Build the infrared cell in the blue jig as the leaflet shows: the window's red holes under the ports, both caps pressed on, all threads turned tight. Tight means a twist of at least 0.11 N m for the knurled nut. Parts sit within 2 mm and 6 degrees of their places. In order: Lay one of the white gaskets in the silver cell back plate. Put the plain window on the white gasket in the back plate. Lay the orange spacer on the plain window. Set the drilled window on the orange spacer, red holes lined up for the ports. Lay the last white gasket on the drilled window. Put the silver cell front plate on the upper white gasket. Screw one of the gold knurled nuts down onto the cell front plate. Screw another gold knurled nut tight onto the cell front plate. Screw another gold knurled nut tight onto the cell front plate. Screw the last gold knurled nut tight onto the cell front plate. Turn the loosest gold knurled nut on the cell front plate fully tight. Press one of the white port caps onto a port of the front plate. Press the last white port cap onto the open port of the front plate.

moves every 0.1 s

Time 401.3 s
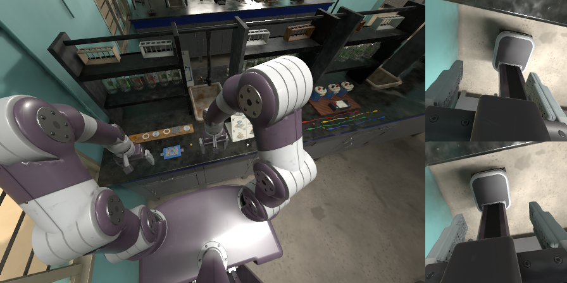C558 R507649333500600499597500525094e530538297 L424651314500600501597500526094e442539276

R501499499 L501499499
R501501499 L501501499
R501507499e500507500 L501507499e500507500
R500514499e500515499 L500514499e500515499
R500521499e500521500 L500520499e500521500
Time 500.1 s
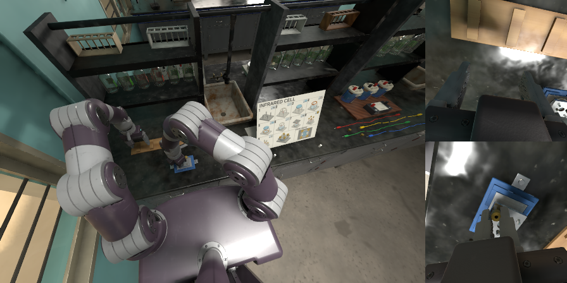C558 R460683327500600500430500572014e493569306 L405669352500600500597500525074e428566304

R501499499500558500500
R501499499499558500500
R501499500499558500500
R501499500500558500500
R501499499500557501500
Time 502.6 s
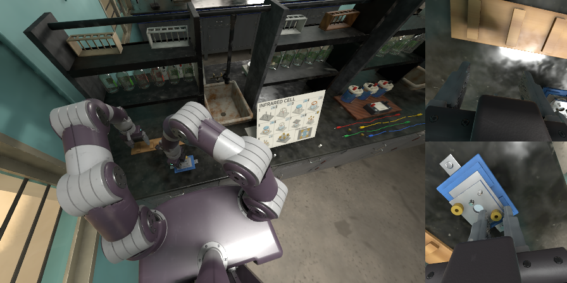C558 R460683327500600500492500400023e493569306 L405669352500600500597500525074e428567304

R502499500501444500500
R501499500501442500500
R501499499500442500500
R501500499500442500500
R501500499500442500500
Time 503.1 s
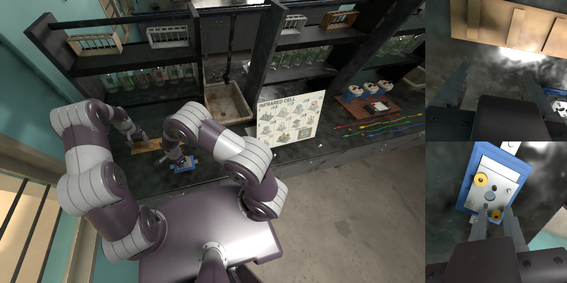C558 R460684327500600500583500444023e493569306 L405669352500600500597500525074e428567304

R501499499500442500500
R501499500500442500500
R501499500500442500500
R501499499501442500500
R501499499501442500500
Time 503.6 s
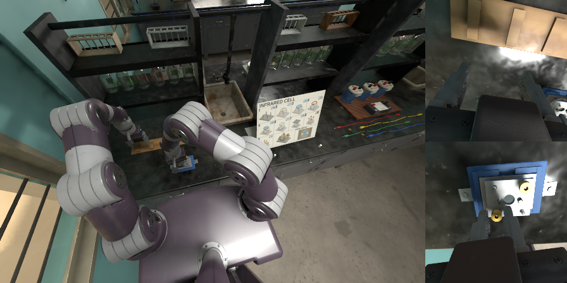C558 R460683327500600500589500545023e494569306 L405669352500600500597500525074e428567304

R502499499500443499500
R501499500500443499500
R501499500501442500500
R501499499501442500500
R502499499500442500500
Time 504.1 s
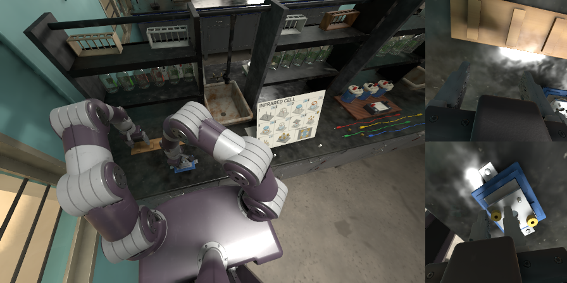C558 R460683327500600500505500600023e494569306 L405669352500600500597500525074e428567304

R501499499500442500500
R501499499501442500500
R501499499501442500500
R501499499501442499500
R501499500501442499500
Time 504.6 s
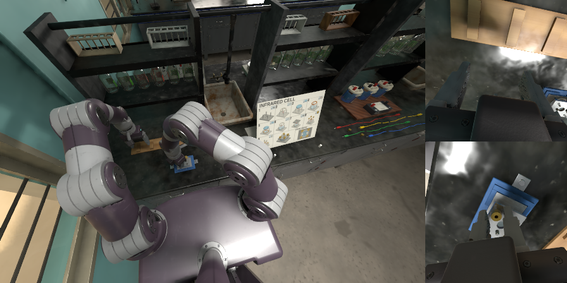C558 R460683327500600500416500554023e493569306 L405669352500600500597500525074e428567304

R501499500500442500500
R502499499500442500500
R502499499500442500500
R501499499500446500487
R501499500500466500500
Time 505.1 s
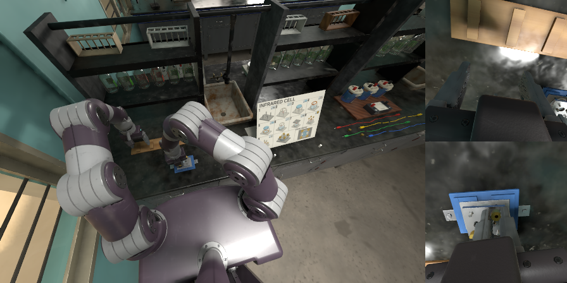C558 R460683327500600499409500458015e493569306 L405669352500600500597500525074e428567304

hold
hold
R501500499501500501495
R501500499501500501504
R501500499500500500500
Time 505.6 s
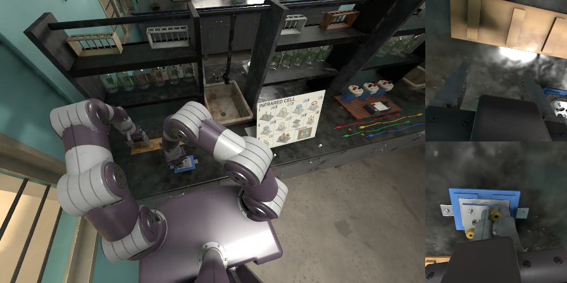C558 R460683327500600500411500454015e494569306 L405669352500600500597500525074e428567304

hold
hold
R501500499500524500500
R501500499500547500500
R501500499500557501500
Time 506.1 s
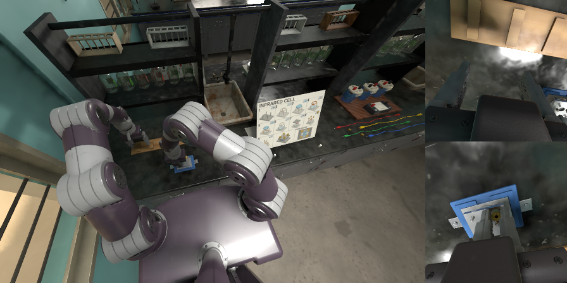C558 R460683327500600500400500495015e493569306 L405669352500600500597500525074e428567304

R501500499500558501500
R501500499499558501500
R501500499499558500500
R501500499500558500500
R501500499500558500500
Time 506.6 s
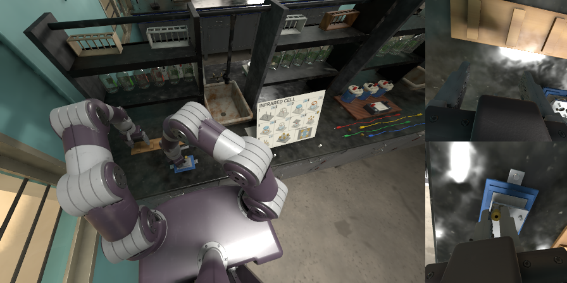C558 R460683327501600500447500585015e493569306 L405669352500600500597500525074e428567304

R501500499499558501500
R501500499499558501500
R501500499500558501500
R501500499500558500500
R501500499499558500500
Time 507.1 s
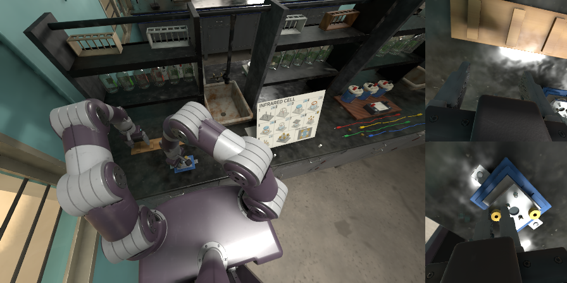C558 R460683327500600500548500588015e493569306 L405669352500600500597500525074e428567304

R501500499499557501500
R501499499500558501500
R501499499500558501500
R501499499499558500500
R501499500499558501500
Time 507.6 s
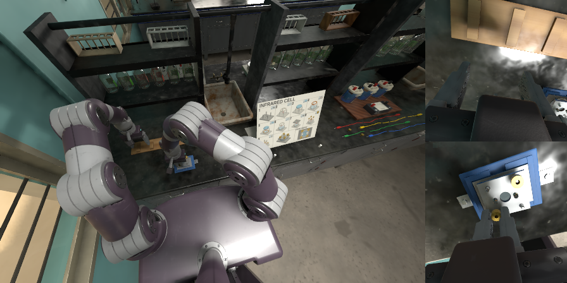C558 R461683327501600499600499502015e493569306 L405669352500600500597500525074e428567304

R501499500500558501500
R501499500500558500500
R501499499500558500500
R501499499500558501500
R501499499500557501500
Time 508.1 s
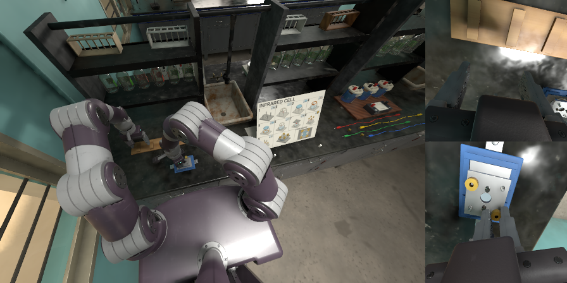C558 R460683327500600499551499414015e494569306 L405669352500600500597500525074e428567304

R501499499500558500500
R501499499500558500500
R501499499500554500510
R501499499500534500508
R501499499500513500500
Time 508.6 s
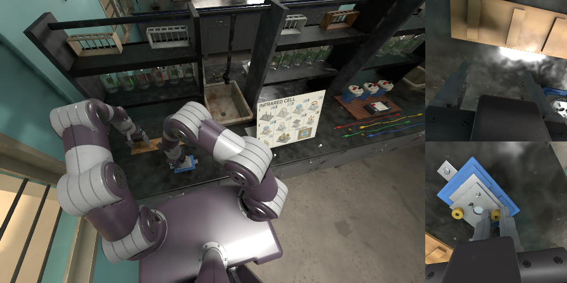C558 R460683327500600500470500404015e493569306 L405669352500600500597500525074e428566304

hold
hold
hold
R501500500500496500500
R501500500500477500500
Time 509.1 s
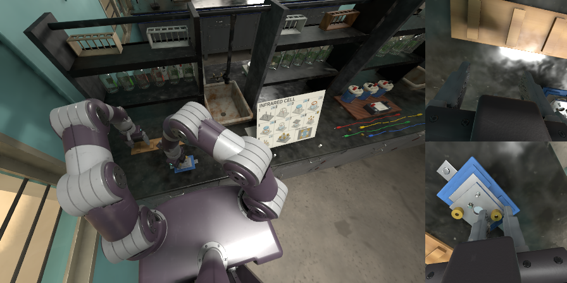C558 R460684327501600499476500403023e493569306 L405669352500600500597500525074e428567304

R501499500501455500500
R502499499501444500500
R502499499500442500500
R501499499500442500500
R501499499500442500500
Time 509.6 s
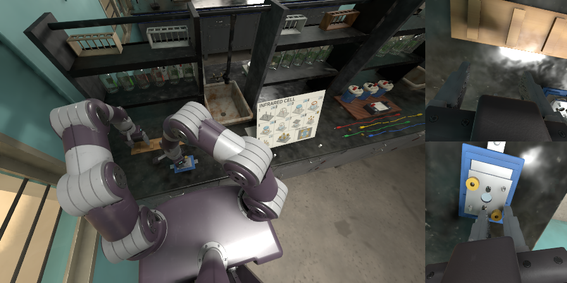C558 R460683327500600500569500428023e493569306 L405669352500600500597500525074e428567304

R501499499500442500500
R501499500500442500500
R501499500500442500500
R501500499500442500500
R501499499501442500500
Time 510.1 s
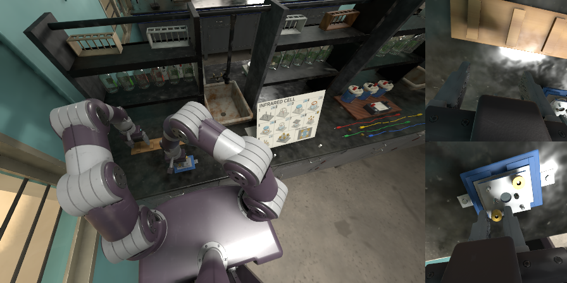C558 R460684327500600500597500525023e494569306 L405669352500600500597500525074e428567304

R501499499501442500500
R501499499500443499500
R502500499500443499500
R501499500500442500500
R501499500501442500500
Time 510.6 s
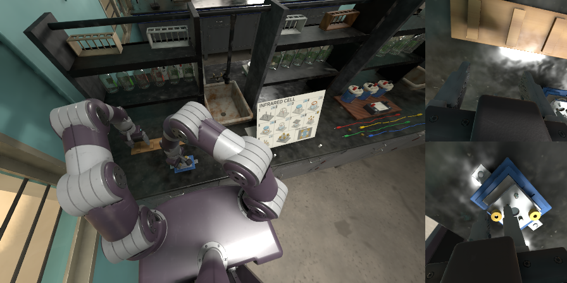C558 R460683327500600499526501597023e494569306 L405669352500600500597500525074e428567304

R501499499501442500500
R502499499500442500500
R501499499500442500500
R501499500501442500500
R501499499501442500500
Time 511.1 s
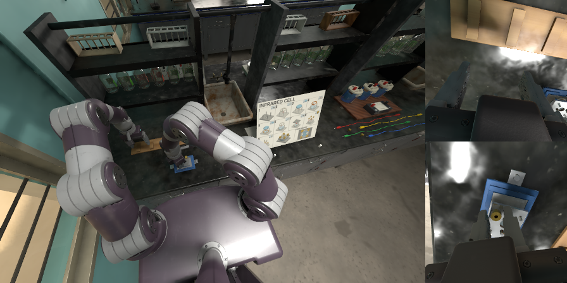C558 R460683327500600500429500570023e494569306 L405669352500600500597500525074e428567304

R501499499501442500500
R501499499500442500500
R501499499500442500500
R501500500501443500500
R502500500501446500477
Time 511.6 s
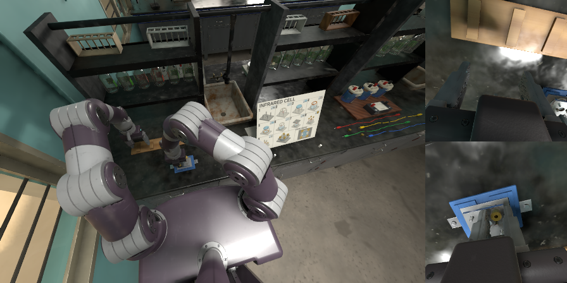C558 R460684327500600500404500473023e493569306 L405669352500600500597500525074e428567304

R502499499500466500500
R501499499500487500500
hold
hold
hold
R501499499500522500500
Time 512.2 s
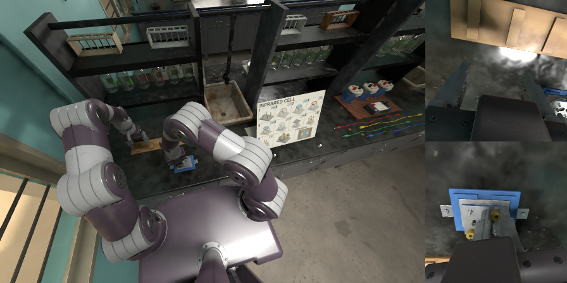C558 R460684327500600500411500454015e493569306 L405669352500600500597500525074e428566304

R501499499500544501500
R501499499500553501500
R501499499500554501500
R501499499499554501500
R501499499499554501500
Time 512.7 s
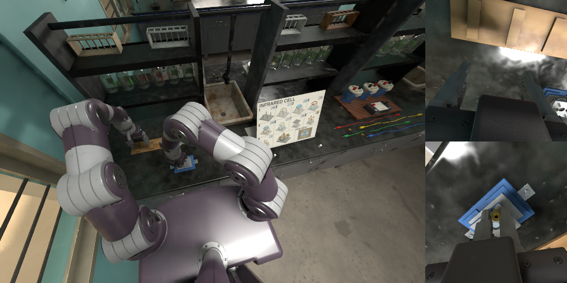C558 R461684327500600500408500540015e493569306 L405669352500600500597500525074e428566304

R501499499500554500500
R501498499500554500500
R501498499500554501500
R501498499500554501500
R501498499500554500500
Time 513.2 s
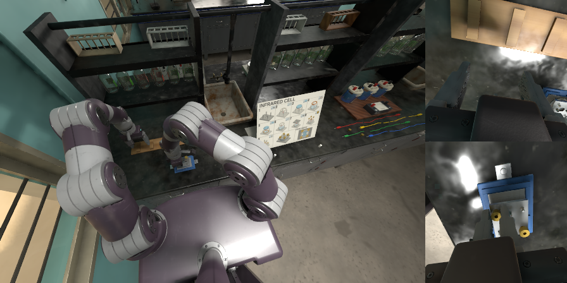C558 R461684327500600500483500599015e494569306 L405669352500600500597500525074e428566304

R501498500500554500500
R501498500500553501500
R501498499500554501500
R501499499500554501500
R501499499500554500500
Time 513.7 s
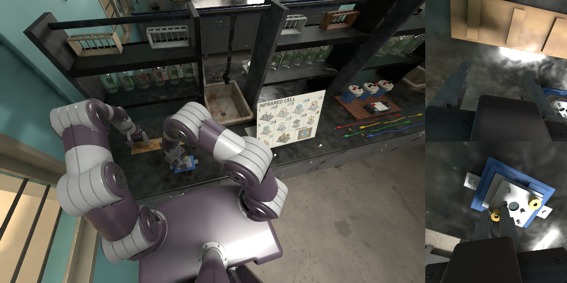C558 R460684327500600500573500569015e494569306 L405669352500600500597500525074e428566304

R501498499500554500500
R501498499500554501500
R501498499500554501500
R502498499499554501500
R502498499499554501500
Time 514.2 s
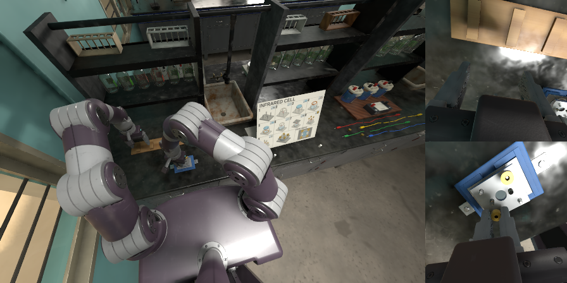C558 R460684327500600500597500477015e494569306 L405669352500600500597500525074e428566304

R501499499500554500500
R501499500500554500500
R501498500500551500500
R502498499500539501500
R501499499500496500500
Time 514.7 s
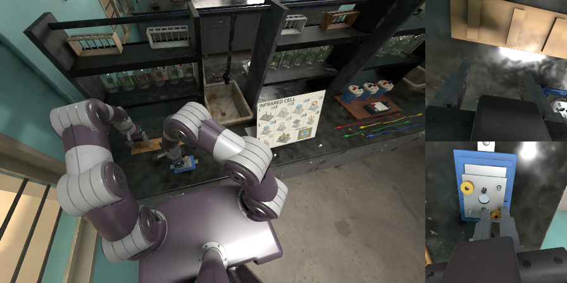C558 R460684327500600500543500410015e494570306 L405669352500600500597500525074e428566304

hold
hold
R501499500
hold
R501499500500501500500
R501499500500513500500
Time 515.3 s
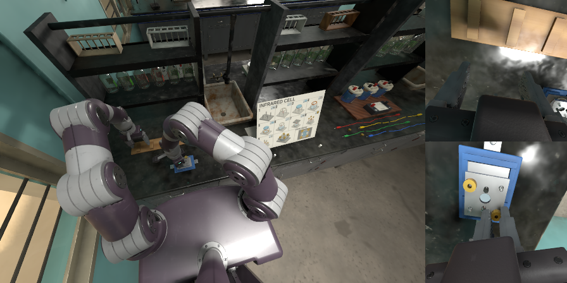C558 R460684327501600499557499417015e493570307 L405669352500600500597500525074e428567304

R501499499500529501500
R502499499500535501500
R502499499500533500500
R501499499501525500500
R501499499501518500500
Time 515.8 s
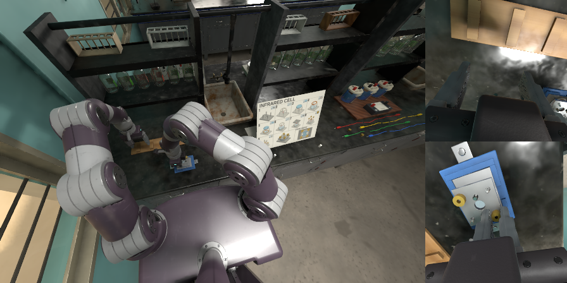C558 R460684327500600500508500400014e493570306 L405669352500600500597500525074e428567304

R501499499500512501500
R501499499500508501500
R501499499500505500500
hold
hold
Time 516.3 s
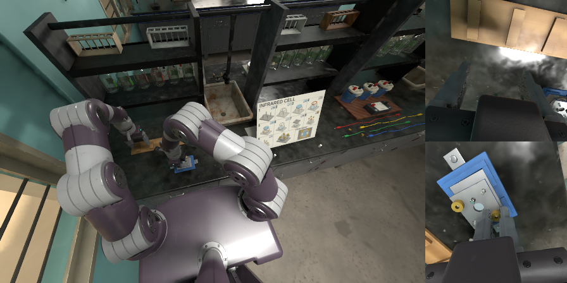C558 R460684327500600500494500400014e493570306 L405669352500600500597500525074e428567304

R501499500500505500500
R501499500500510500500
R501499500500511500500
R501499500500509501500
R501499500500506501500
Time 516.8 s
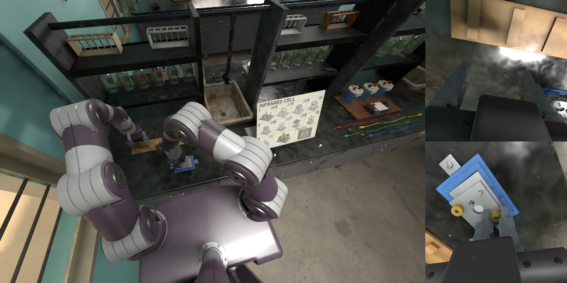C558 R460684327500600500481500402014e494570307 L405669352500600500597500525074e428567304

R501499500501504500500
hold
R501499500500501500500
hold
hold
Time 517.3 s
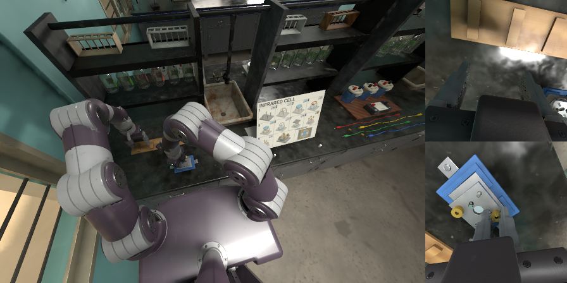C558 R460684327500600500477500403014e493570307 L405669352500600500597500525074e428567304

hold
hold
hold
hold
hold
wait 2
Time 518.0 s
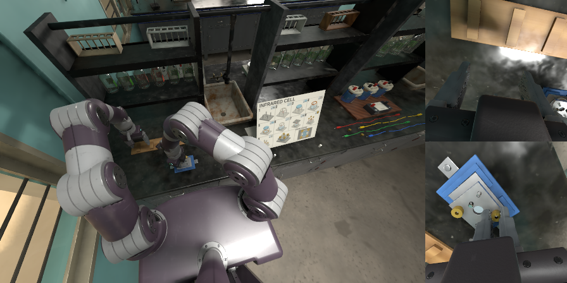C558 R460684327500600500477500403014e493570307 L405669352500600500597500525074e428567304

hold
hold
hold
hold
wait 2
R501499499500505500500
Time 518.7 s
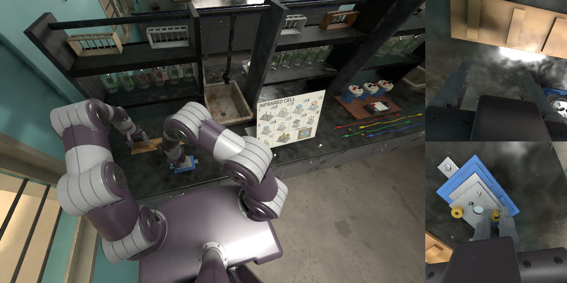C558 R460684327500600500477500403014e493570307 L405669352500600500597500525074e428567304

R501499499500509500500
R501499500501510500500
R501499500501508500500
R501499500500506501500
R501499500500504501500
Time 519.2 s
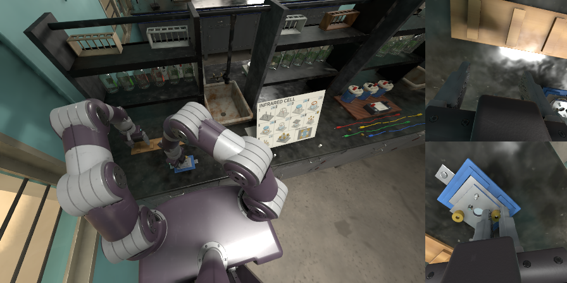C558 R460684327499600500463499407014e494570307 L405669352500600500597500525074e428567304

hold
hold
hold
hold
hold
hold
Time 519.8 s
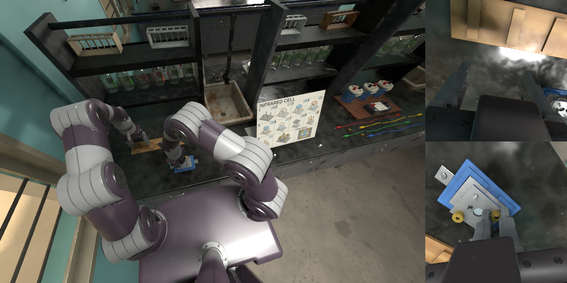C558 R460684327499600500462500407014e494570307 L405669352500600500597500525074e428567304

hold
hold
hold
hold
hold
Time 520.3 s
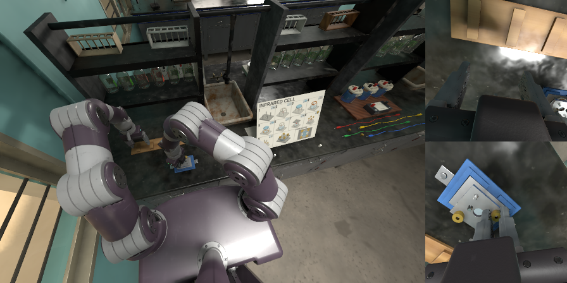C558 R460684327499600500463500407014e494570307 L405669352500600500597500525074e428567304

hold
hold
hold
hold
hold
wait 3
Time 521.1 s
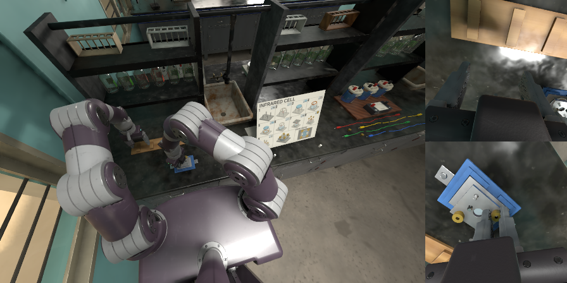C558 R460684327499600500463500407014e494570307 L405669352500600500597500525074e428567304

hold
hold
hold
hold
hold
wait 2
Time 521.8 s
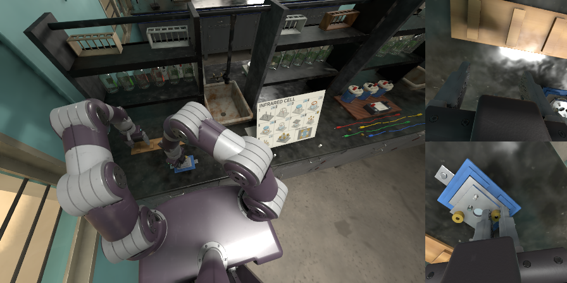C558 R460684327499600500463500407014e494570306 L405669352500600500597500525074e428567304

hold
hold
hold
hold
hold
hold
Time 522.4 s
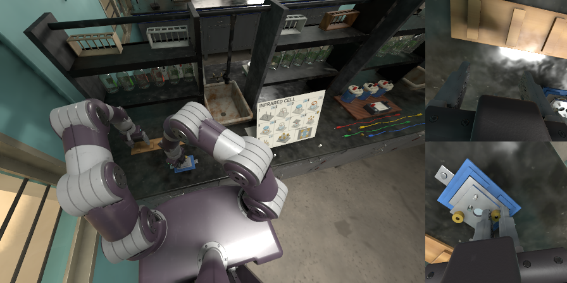C558 R460684327499600500463500407014e494570307 L405669352500600500597500525074e428567304

hold
hold
hold
hold
hold
R501499499500500500510 L503494495
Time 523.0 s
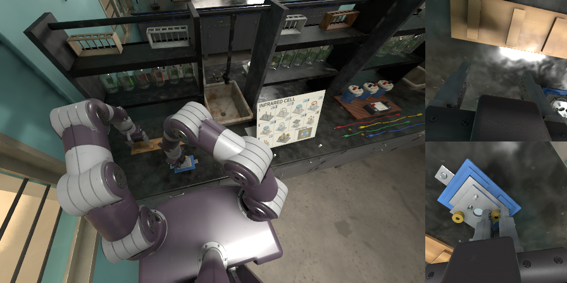C558 R460684327499600500463500407016e494570306 L405669352500600500597500525074e428567304

R501497499 L506487488
R502490499 L511476478
R504479498 L515466470
R512466495500498500500 L518459464
R522457491500495500500 L519457461
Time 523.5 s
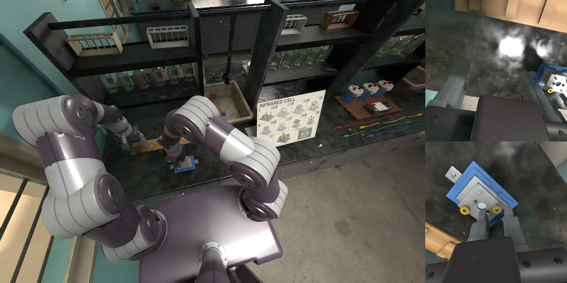C558 R463673326499600500464500407024e498563304 L412654339499600501597500525074e434553292

R530451489500493499500 L519459462
R533451488500492499500 L517463466
R527462490500494499500 L512472475
R518476493500496499500 L508482484
R508489497 L504491492
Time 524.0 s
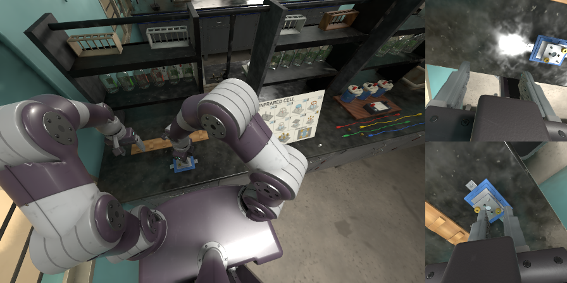C558 R475655322499600501474501403024e513547296 L418639326499600501597500525074e441541276

R503496499
R501499500
hold
hold
hold
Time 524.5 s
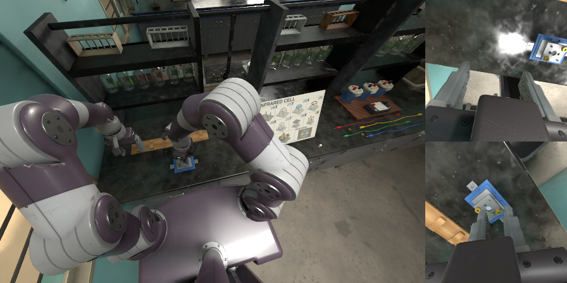C558 R476654322500600500474500403024e514546295 L418639325500600500597500525074e442541275

hold
L502499499
hold
hold
hold
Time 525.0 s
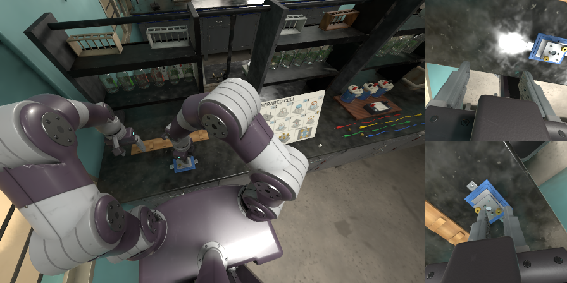C558 R476654322500600500474500403024e514546295 L418639325500600500597500525074e442541275

B500499500
B500496500
B500490500
B500484500
B500478500
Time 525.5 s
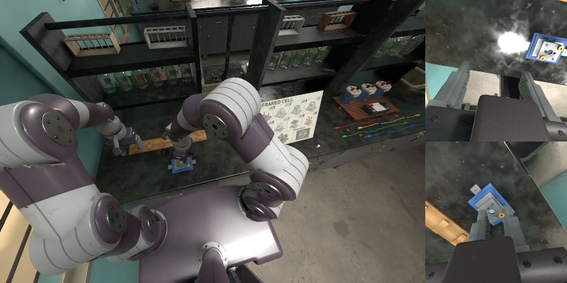C558 R476654322500600501474500403024e514546295 L419639326500600500597500525074e442541275

B500473500
B500468499
B500463499
B500457500
B500453500
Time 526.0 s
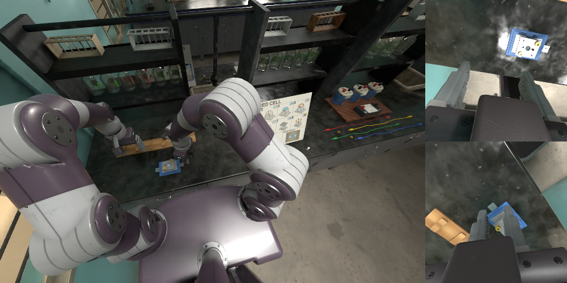C558 R476654322500600500474500403024e513546295 L419639326500600500597500525074e440541275

L503498500500500500500 B500448499
B499444499
B499440500
B500437500
B500434499
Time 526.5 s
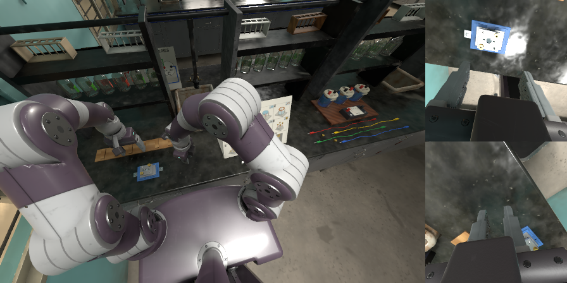C558 R476654322500600501474500403024e511546295 L418639326500600500597500525074e439541274

B500431499
B500429499
B500427499
B499425499
B499424499
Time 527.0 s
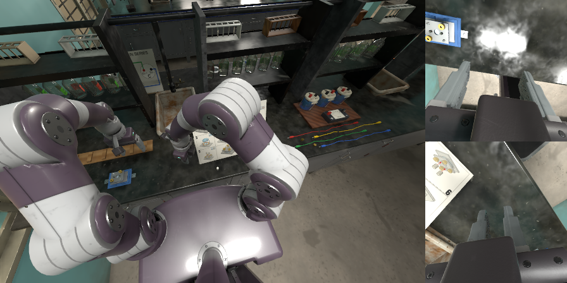C558 R476654322500600500474500403024e510546294 L418639325500600500597500525074e438541274

B500423499
B500423499
L501500499 B500423500
B500424500
B500425499
